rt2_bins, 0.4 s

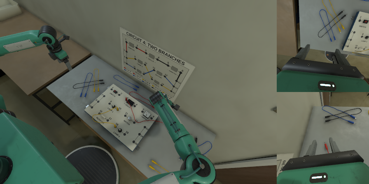R 671 -308 118, 20 -64 -74, -96 -29 0, 45. L 472 423 257, 0 0 -100, 0 -100 0, 90. Base. Camera 262 -276 898, 45 28 -84, 61 -79 6

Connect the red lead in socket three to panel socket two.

0 124 132 99 129 129 144 198 128 128 128 128 128 128 46 128 128 128
